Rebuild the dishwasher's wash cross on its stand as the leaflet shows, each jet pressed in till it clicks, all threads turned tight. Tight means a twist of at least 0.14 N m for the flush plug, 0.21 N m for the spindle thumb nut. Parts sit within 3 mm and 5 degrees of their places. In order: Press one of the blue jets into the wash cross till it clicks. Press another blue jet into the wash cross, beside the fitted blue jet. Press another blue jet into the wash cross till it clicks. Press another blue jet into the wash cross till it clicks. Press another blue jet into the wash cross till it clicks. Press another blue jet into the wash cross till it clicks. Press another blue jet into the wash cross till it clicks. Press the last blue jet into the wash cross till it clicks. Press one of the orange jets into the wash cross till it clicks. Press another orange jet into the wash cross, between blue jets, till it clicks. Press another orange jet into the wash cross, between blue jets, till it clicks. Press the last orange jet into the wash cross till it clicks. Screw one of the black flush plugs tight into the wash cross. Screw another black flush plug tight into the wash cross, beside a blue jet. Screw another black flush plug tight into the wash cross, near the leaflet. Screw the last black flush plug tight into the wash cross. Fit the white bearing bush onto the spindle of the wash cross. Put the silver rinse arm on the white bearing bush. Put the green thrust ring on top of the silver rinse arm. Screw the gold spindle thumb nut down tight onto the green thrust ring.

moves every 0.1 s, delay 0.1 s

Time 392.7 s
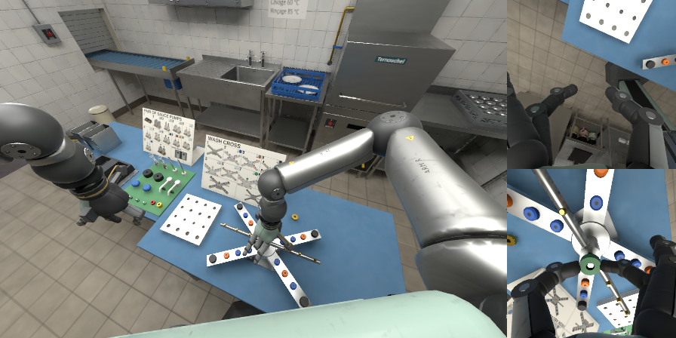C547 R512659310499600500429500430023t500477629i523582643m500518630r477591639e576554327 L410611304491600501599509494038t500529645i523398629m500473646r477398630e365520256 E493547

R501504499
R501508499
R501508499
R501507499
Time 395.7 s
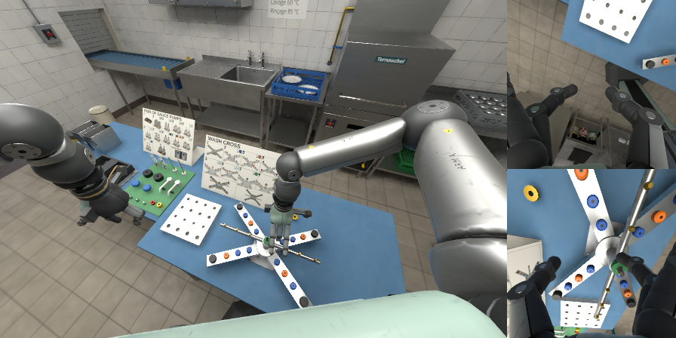C547 R524654322500600497493497400075t500448645i523603629m500540647r477600632e588547323 L410611304491600501599509494038t500529645i523398629m500473646r477398630e365520256 E493547

R515502514499474500500t500509500m500495500e505494498
R515502515500474500500t500509500m500495500
R516504514500475500500t500509500m500496500
R516505515499475500500t500509500
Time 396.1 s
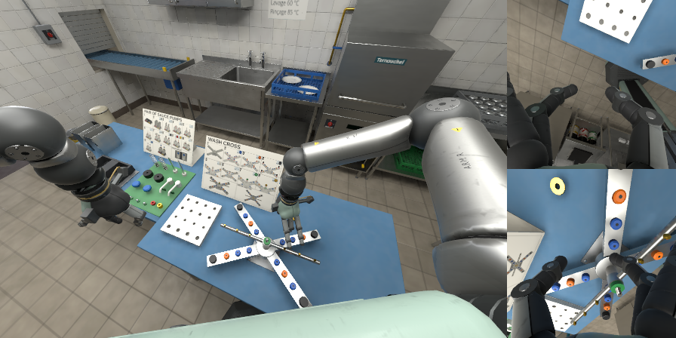C547 R530657328501600496532496405057t500457645i523603629m500532647r477600632e591545322 L410612304491600501599509494038t500529645i523398629m500473646r477398630e365521257 E493547

R517507516499475500500t500510500
R517510517500474500500t500502499m500495499r500502498e506505498
R518513518500474500500t500504499i500496503m500491498r500499501e506513498
R520515519500475500500i500499500m500501500r500503497e508517497
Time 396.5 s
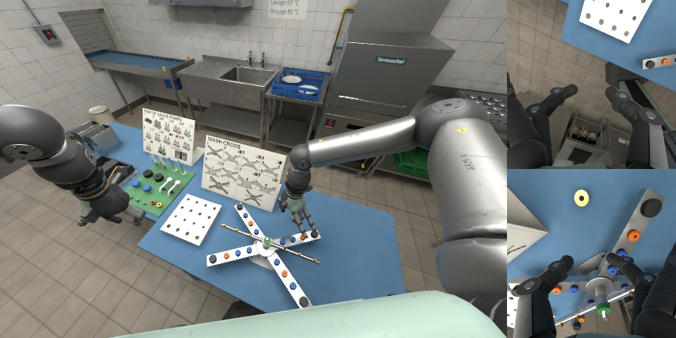C547 R538660336503600496566495425045t500465645i523603629m500527646r477600632e593545321 L410611304491600501599509494038t500529645i523398629m500473646r477398630e365520257 E493547

R520518519500478500500t500502500i500501499m500501500r500503497e505517499 Le501499502
R518523517500483499500t500503500m500505501r500504496
R515523515500487499500
R513523512500490500500r500503498e498520501
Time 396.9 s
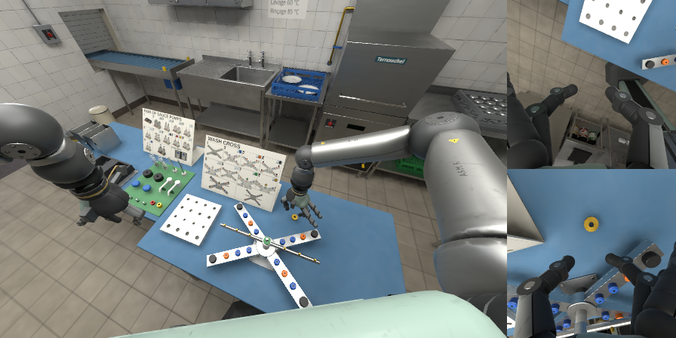C547 R546669344505600496585494448042t500468645i523603629m500528646r477599632e595551320 L410611304490600501599510494038t500529645i523398629m500473646r477398630e365520256 E493547

R511519511500494500500e502520498
R510517508500497499500r500503497
R506512505501498499500
R502505501501499500500
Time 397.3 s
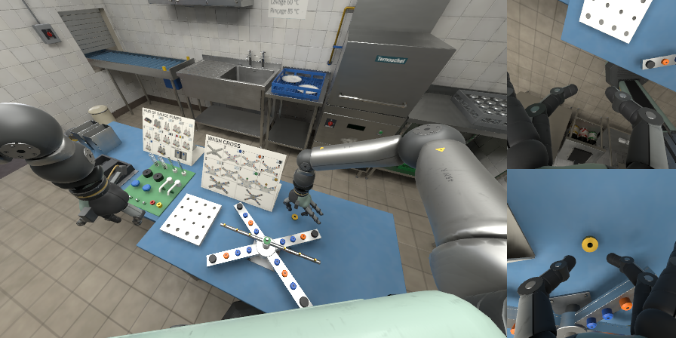C547 R550677349506600496589492456042t500469645i523603629m500529646r477602630e594558320 L410611304491600501599509494038t500529645i523398629m500473646r477398630e365520256 E493547

hold
hold
hold
R501508498
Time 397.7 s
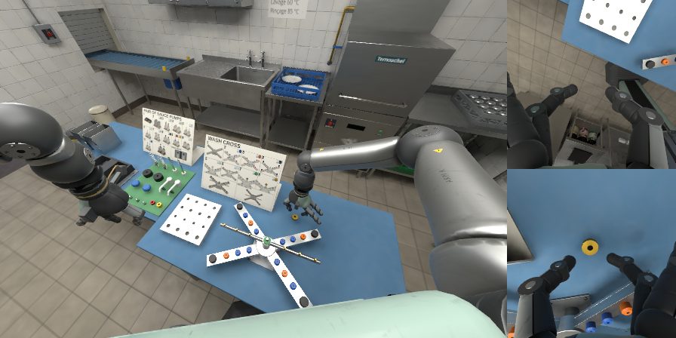C547 R550678349506600497590493456042t500469645i523603629m500529646r477602629e594559320 L410611304491600501599509494038t500529645i523398629m500473646r477398630e365520256 E493547

R500517497
R500518498
R501514499
R501512499
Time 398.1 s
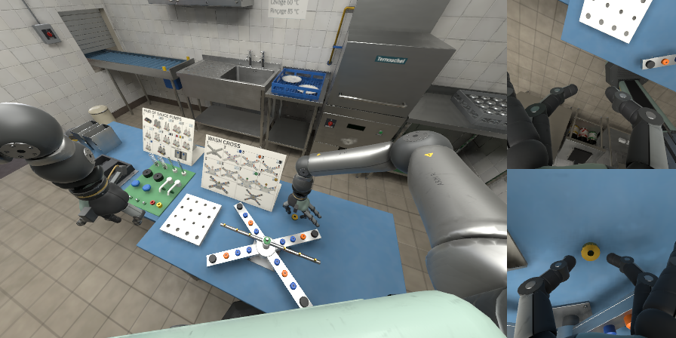C547 R550684349506600496590493456042t500469645i523603629m500529646r477603629e593563320 L410611304491600501599509494038t500529645i523398629m500473646r477398630e365520256 E493547

R500511498
R500511499
R501510499
R501506499e498509499
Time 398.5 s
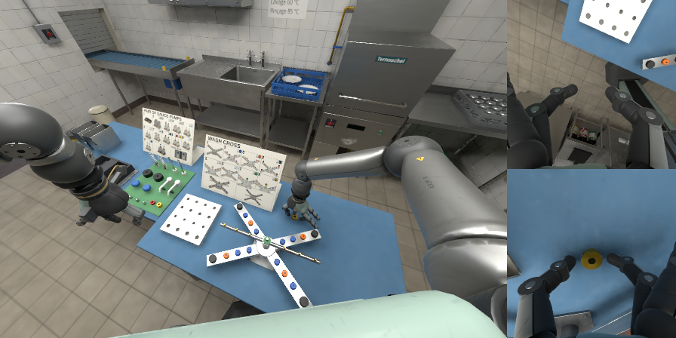C547 R550690349506600497590493456041t500470644i523603629m500529646r477603629e591566321 L410611304491600501599509494038t500529645i523398629m500473646r477398630e365520256 E493547

Rt500499501
hold
hold
R503500498t500501501m500497500
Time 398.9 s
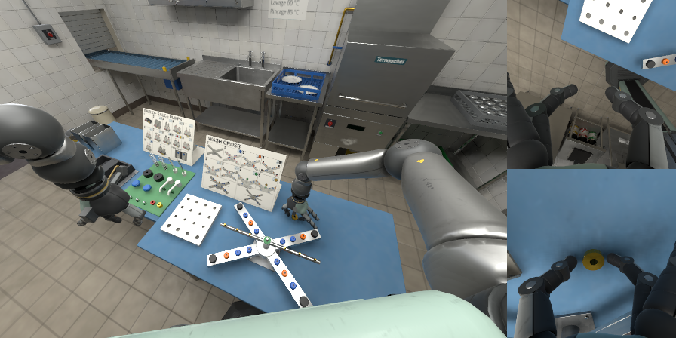C547 R550690349505600497590494456040t500471644i523603629m500529646r477603629e592568321 L410611304491600501599509494038t500529645i523398629m500473646r477398630e365520257 E493547

R503497498t500503501m500495500
R502497498
Rt500504500m500495500
R500499499t500505500m500495500
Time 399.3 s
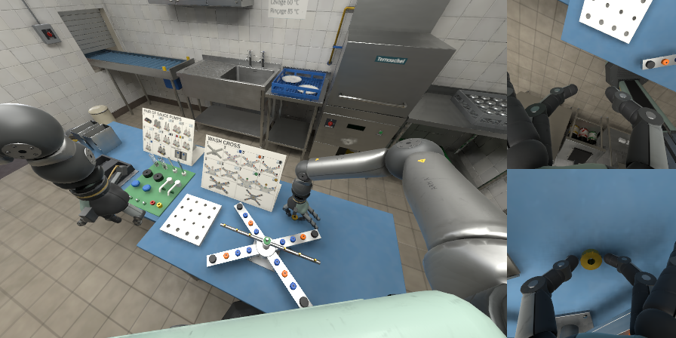C547 R551689348506600497590493456034t500473645i523603629m500525646r477603629e592567320 L410611304491600501599509494038t500529645i523398629m500473646r477398630e365520256 E493547

Rm500495500
Rt500504500m500495500
Rt500504500m500495500
Rt500501500m500497499
Rt500504499i500497503m500492497r500497503
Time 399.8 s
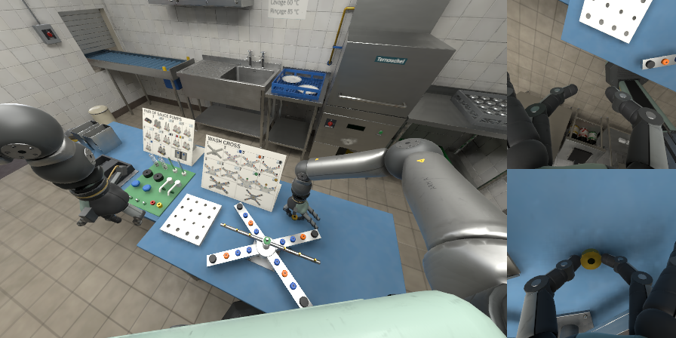C547 R551689349506600497590493456026t500477645i523603629m500520647r477603629e592567320 L410611304491600501599509494038t500529645i523398629m500473646r477398630e365520256 E493547

R500498499t500508497i500494505m500487495r500494505
R500493499t500509497i500494505m500486495r500494505
R501486499t500510497i500494505m500486495r500494505
R501477499i500494505r500494505
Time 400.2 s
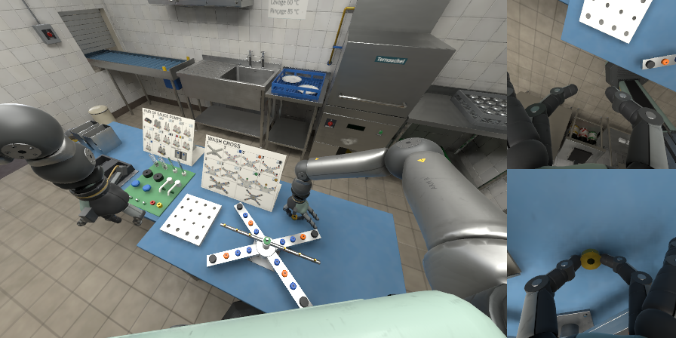C547 R550688349506600497590493456023t500478645i523598633m500519646r477598633e592567320 L410611304491600501599509494038t500529645i523398629m500473646r477398630e365520256 E493547

R500470498500498500500i500494505r500493505
R494462492500491500500i500494504r500493505
R486459484500482500500
R479465477500472500500i500497502r500495503
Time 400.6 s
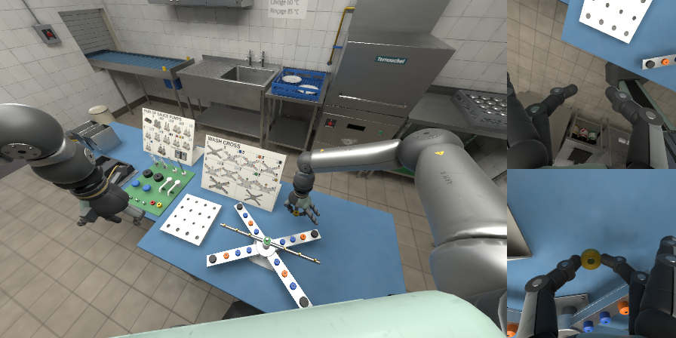C547 R549676347506600497592493462023t500478645i523591638m500519646r477590639e596559319 L410611304491600501599510494038t500529645i523398629m500473646r477398630e365520256 E493547

R474474472500465500500i500495503r500497502
R472479470499462500500e484483507
R472480471499462500500i500497502r500498501e480482508
R472479471500462500500i500498501r500499500
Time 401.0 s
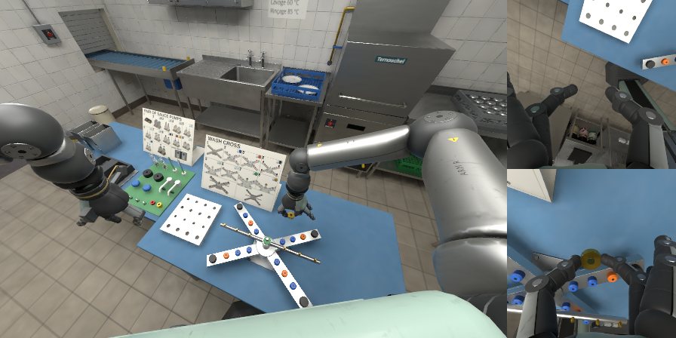C547 R537661335507600501598493517023t500478645i523586642m500519646r477587641e591547322 L410611304491600501599509494038t500529645i523398629m500473646r477398630e365520256 E493547

R472479470500462500500
R473480469499462500500r500498501
R473479470500463500500i500498501r500496502
R473480471500463500500
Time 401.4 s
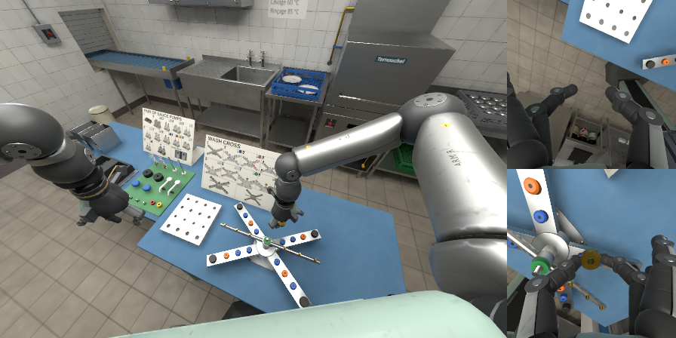C547 R524653322505600505572493569023t500478645i523584643m500519646r477584642e581541325 L410611304491600501599509494038t500529645i523398629m500473646r477398630e365520256 E493547

R475481474499466500500
R480484478499472500500i500498501r500497501
R487489484500480500500e483489501
R493494490500489500500r500497501
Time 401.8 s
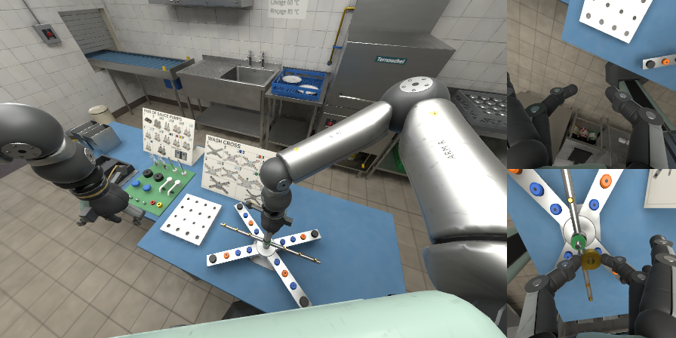C547 R514646312503600507533493594023t500478645i523582644m500519646r477580644e571536326 L410611304491600501599509494038t500529645i523398629m500473646r477398630e366520257 E493547

hold
hold
hold
hold
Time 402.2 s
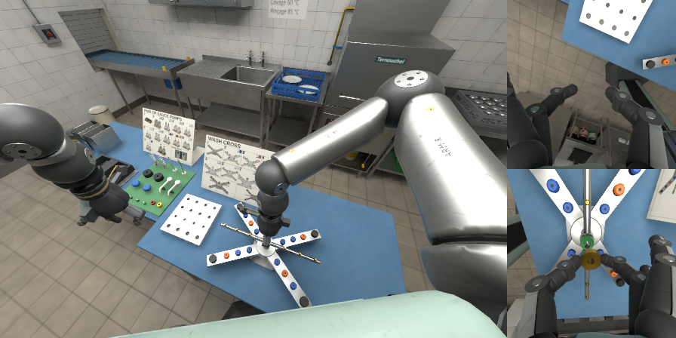C547 R513645311502600507527493596023t500478645i523581644m500519646r477578645e570535326 L410611304491600501599509494038t500529645i523398629m500473646r477398630e365520257 E493547

R500507497
R499515496499500501500
R499516497
R501513499
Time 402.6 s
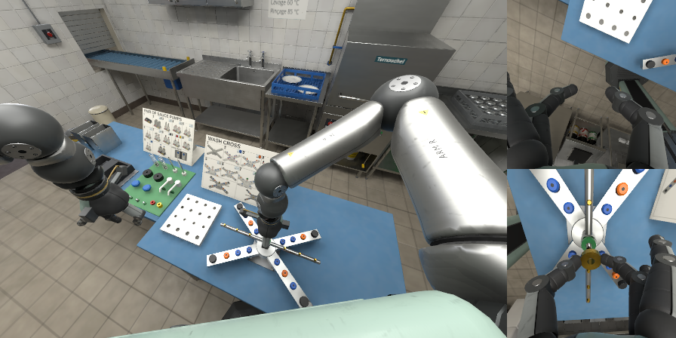C547 R512648310502600506527494596023t500478645i523581644m500519646r477578645e570538327 L410611304491600501599509494038t500529645i523398629m500473646r477398630e365520257 E493547

R502511499
R501509499
R501505499
hold
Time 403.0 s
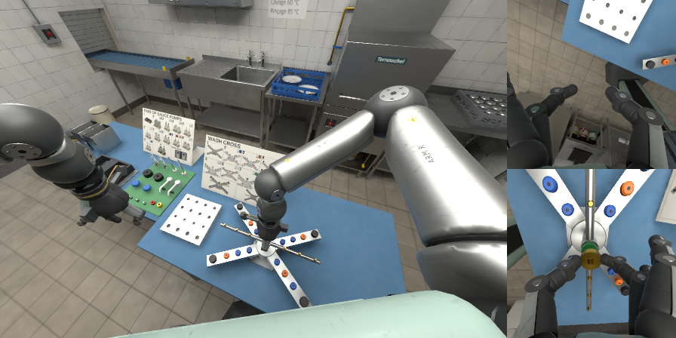C547 R512654310502600506527494596023t500478645i523581644m500519646r477578645e569542327 L410611304491600501599509494038t500529645i523398629m500473646r477398630e365520256 E493547

hold
R501502499t500511496m500484494
R501504499501502500500t500514495m500480492
R501503499501515500500t500515495m500479492
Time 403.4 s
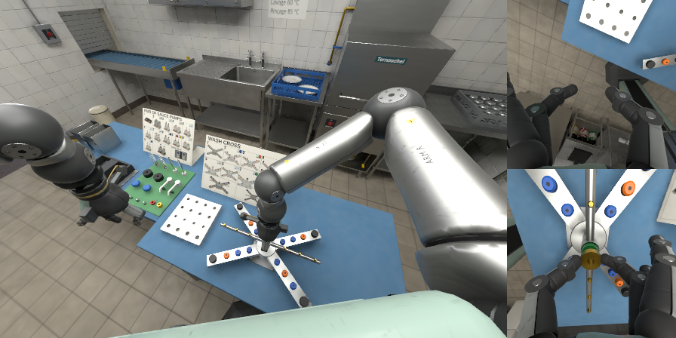C547 R512655310502600506527494596023t500478645i523581644m500519646r477578645e569543327 L410611304491600501599509494038t500529645i523398629m500473646r477398630e365520257 E493547

R501501499500529500500
R501501500500542500500i500499500
R501501500500550500500
R501501499501553500500e501507501
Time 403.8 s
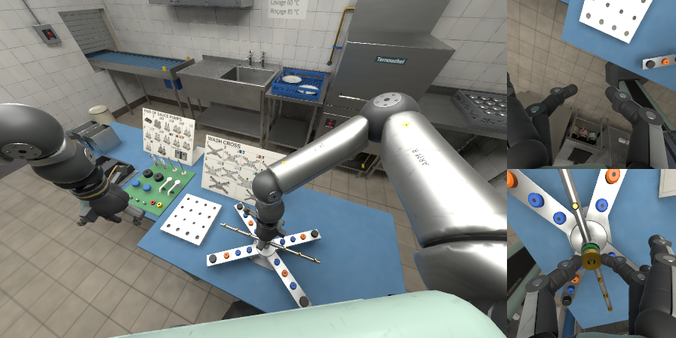C547 R512655310504600505562494578022t500479644i523581644m500519646r477578645e568546328 L410611304491600501599509494038t500529645i523398629m500473646r477398630e365520257 E493547

R501501499501554500500t500514495i500498501
R501501499500554500500
R502500499500553500500
R502501499500553500500e503501500 Le501501502
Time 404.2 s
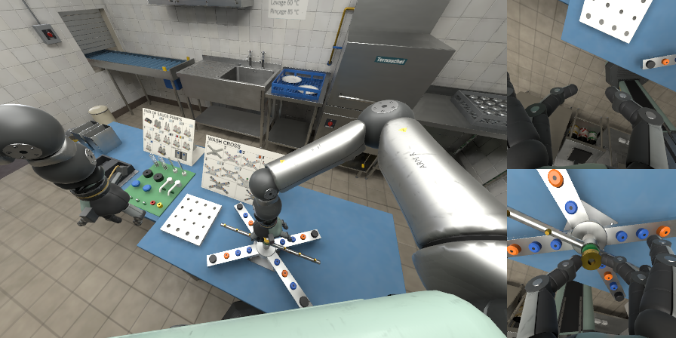C547 R512656310506600501599494509022t500479644i523579645m500519646r477578645e569550328 L410611304491600501599509494038t500529645i523398629m500473646r477398630e365521257 E493547

R502501499500553500500e502495500 Le501501502
R501500498500554499500
R501501498500554500500
R501501498500553500500
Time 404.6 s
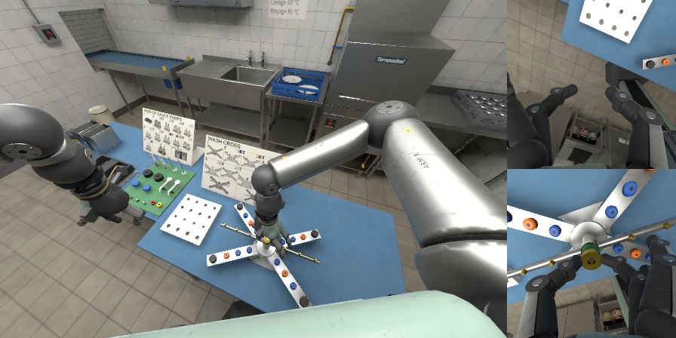C547 R512655310505600496575493434022t500479644i523578645m500519646r477578645e572550327 L410611304491600501599509494038t500529645i523398629m500473646r477398630e365521257 E493547

R501500498500554500500e511509498
R501501498500554500500
R501501497500553500500
R500500497500553500500
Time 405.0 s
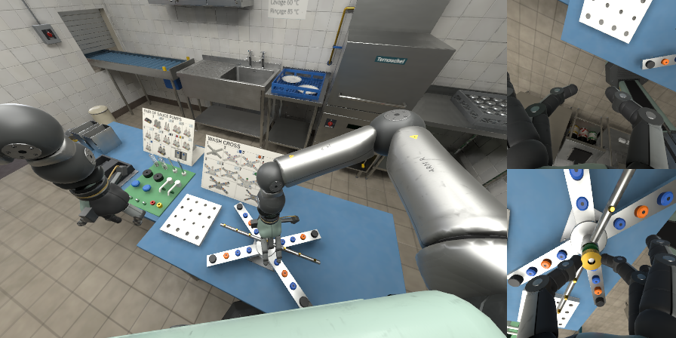C547 R512656310501600494504494400022t500479644i523578645m500519646r477578645e577554326 L410611304491600501599509494038t500529645i523398629m500473646r477398630e365521256 E493547

R500501498500554500500e510509497
R500501498500554500500e507504498
R500500498500553500500e504497499
R500501498500553500500
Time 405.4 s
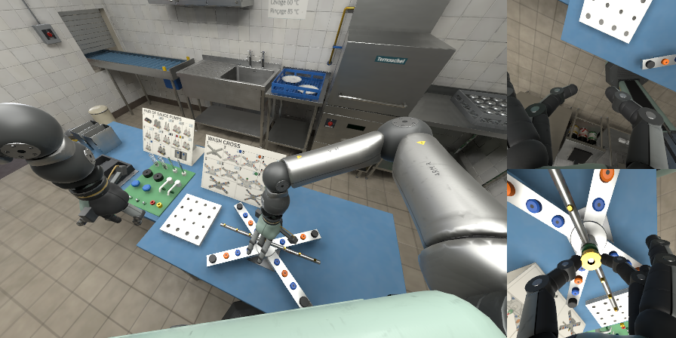C547 R512655310496600496424494435022t500479644i523578645m500518646r477578645e582556325 L410610304491600501599509494038t500529645i523398629m500473646r477398630e365520256 E493547

R499501498500554500500e504505499
R499500498500554500500
R499501498500553500500e496495502
R499501499501553500500
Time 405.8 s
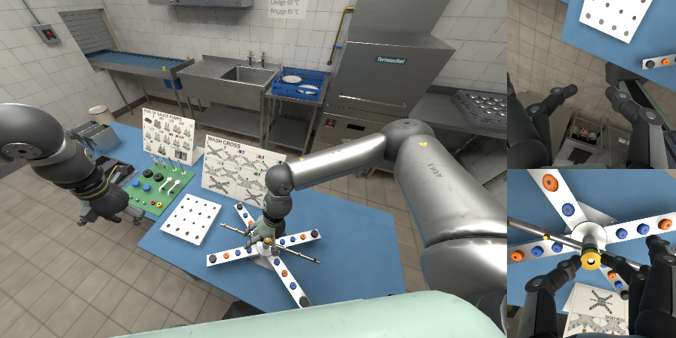C547 R512656310494600500400494500022t500478644i523578645m500518646r477578645e583558325 L410611304491600501599509494038t500529645i523398629m500473646r477398630e365521257 E493547

R499500499501552500500e493500502
R500500499500546501500
R500501499500537500500t500511496m500484494e493499502
R500500499500521500500t500504499m500494499
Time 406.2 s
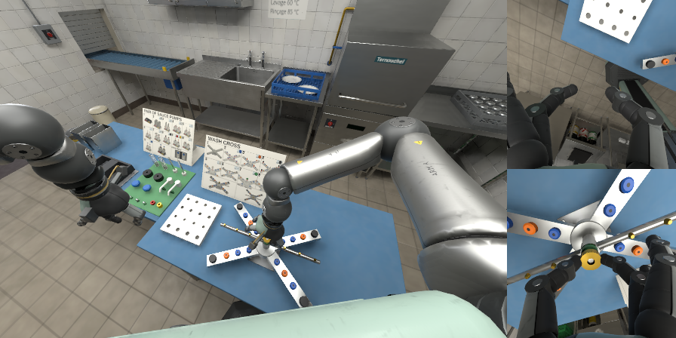C547 R512656310495600504428493569022t500478644i523578645m500518646r477578645e581557326 L410611304491600501599509494038t500529645i523398629m500473646r477398630e365521257 E493547

R500500499500504500500t500499500m500500501
R500500499500485500500m500501500
R500500499500469500500t500499500e503495500
R501499499500455501500m500501499
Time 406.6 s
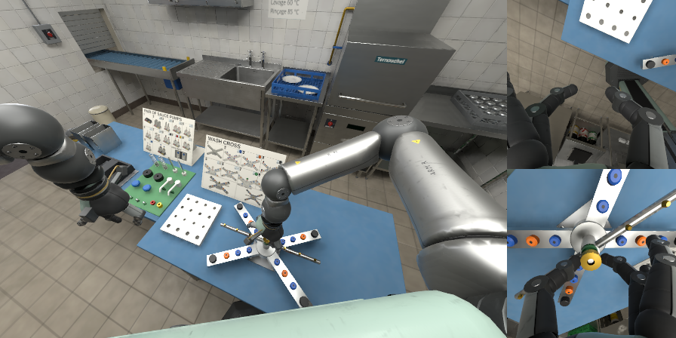C547 R512656310496600504429494570026t500476645i523578645m500520647r477578645e580556326 L410611304491600501599509494038t500529645i523398629m500473646r477398630e365521257 E493547

R502499500500447501500t500497500m500503500e505491499 Le502499502
R502499500500444500500t500495500i500508496m500507500r500508496
R501499499500443500500t500495500i500514492r500516491
R501499499500443500500t500497500i500517489m500504500r500517490e497491501
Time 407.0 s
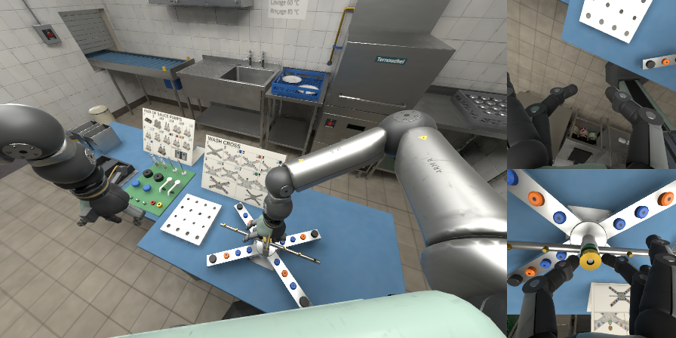C547 R512656310494600500400494498034t500473645i523582643m500524647r477582643e581552326 L410611304491600501599510494038t500529645i523398629m500473646r477398630e365520257 E493547

R501500499500443500500t500499500i500515489m500501500r500515490
R500499499499443500500t500501500i500511492r500510492
R501499499499443500500i500507494r500506495e488490502
R501499499500444501500r500504497
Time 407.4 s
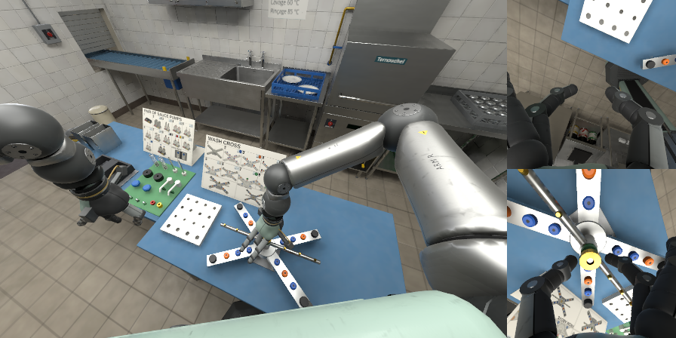C547 R512656310496600494437493423038t500471645i523600631m500526647r477599632e577548326 L410611304491600501599509494038t500529645i523398629m500473646r477398630e365520256 E493547

R501500499500444501500i500501499e486489502
R501500499500443500500i500504496
R501499500500443500500i500504496
R501499499500443500500i500504496e481487501
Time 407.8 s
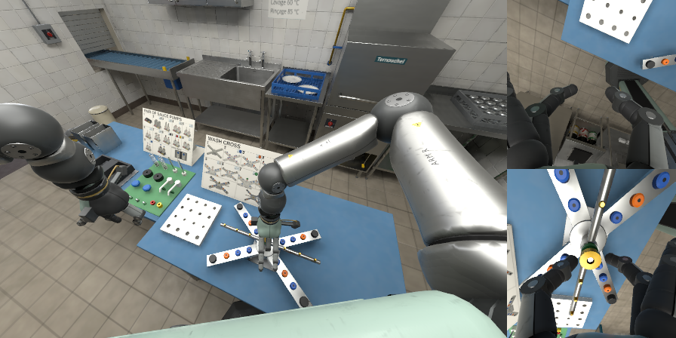C547 R512656310501600493506493400037t500472645i523600632m500526647r477603629e572544327 L410611304491600501599509494038t500529645i523398629m500473646r477398630e365520256 E493547

R501499499500443500500
R501500499500443500500
R502500499500444501500e486488499
R502499499500444501500
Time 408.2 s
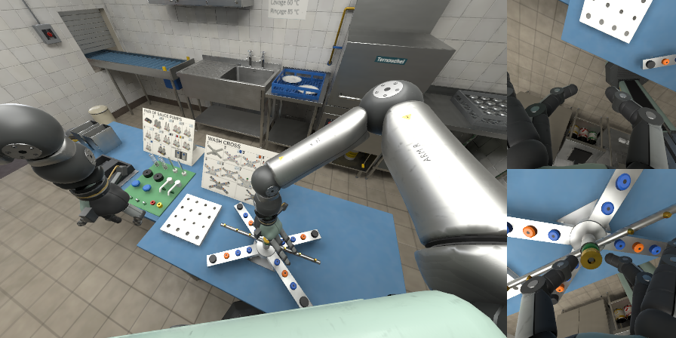C547 R512656310506600496580493441037t500472645i523600632m500526647r477603629e565539327 L410611304491600501599509494038t500529645i523398629m500473646r477398630e365520257 E493547

R501499499500443500500
R501499498499443500500e496499500
R501499499499443500500
R502500499500443500500
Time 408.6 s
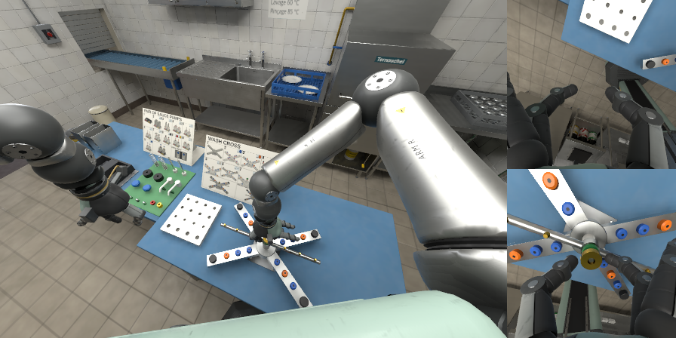C547 R512656310507600502597493522037t500472645i523600632m500526647r477602629e560535327 L410611304491600501599509494038t500529645i523398629m500473646r477398630e366520257 E493547

R501500499500444501500e505503500
R501499499500443501500e510506500
R502500499500445500500t500502500i500503497m500498500
R502500499500451500500t500505500m500495500
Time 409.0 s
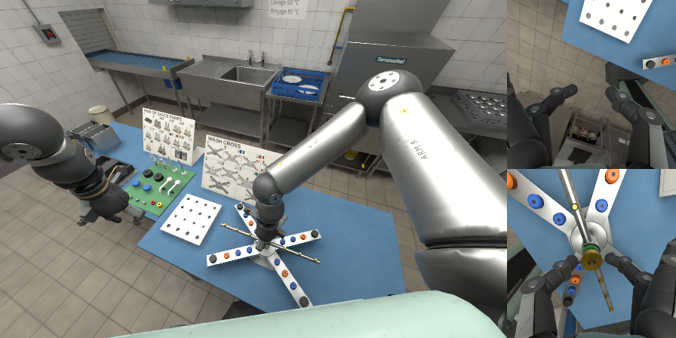C547 R512656310503600506546493588037t500472645i523600632m500526647r477602629e562535327 L410611304491600501599509494038t500529645i523398629m500473646r477398630e366520257 E493547

R501500499499462500500
R501500499500478500500t500505500i500503497m500495500
Rt500505500m500495500
Rt500505500m500495500
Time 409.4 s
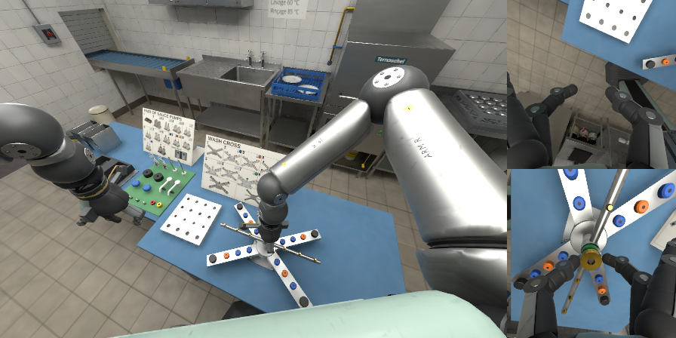C547 R512656310499600507490493599027t500477645i523599632m500521647r477602629e563533326 L410611304491600501599509494038t500529645i523398629m500473646r477398630e365520256 E493547

Rt500501500m500499500
R501499499500503500500t500506498i500502498m500491497r500498501
R501500499500516500500t500511496i500499501m500482493r500495504
R501500499500531500500t500515494i500496503m500477490r500494505
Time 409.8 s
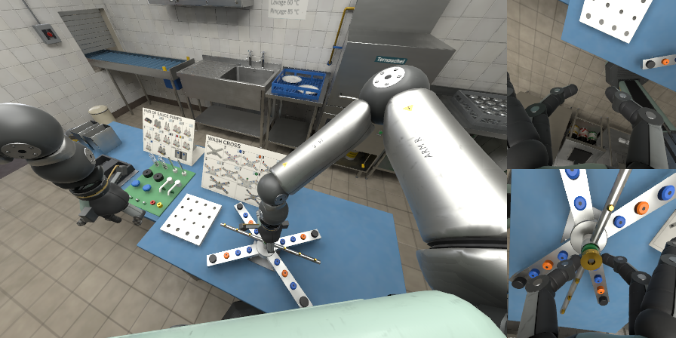C547 R512656310500600507492493599025t500478645i523599633m500520647r477602630e563533326 L410611304491600501599509494038t500529645i523398629m500473646r477398630e365520257 E493547

R501499499500544500500i500495504m500479491r500494505
R501499499500553500500t500515495i500494504m500478491r500494505e500507502
R501499499501557500500i500494504r500493505
R501499499501557500500i500495503r500493504
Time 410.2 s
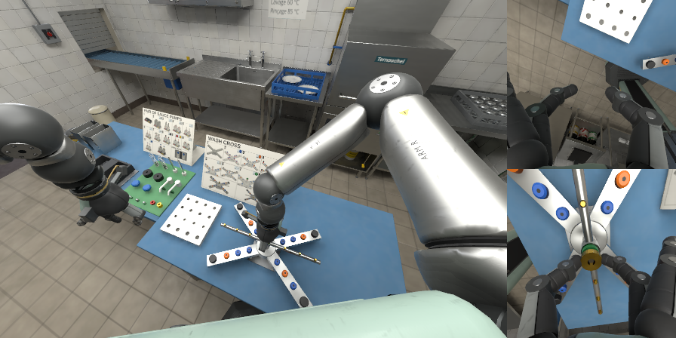C547 R512656310504600505561494579022t500479645i523592638m500518646r477594636e562538327 L410611304491600501599509494038t500529645i523398629m500473646r477398630e365520257 E493547

R501499499501556500500i500494504r500493504
R501499499501556500500i500494504r500493504e506509501
R501499499500557500500i500495503r500493504
R501499499500557500500i500498501r500493504
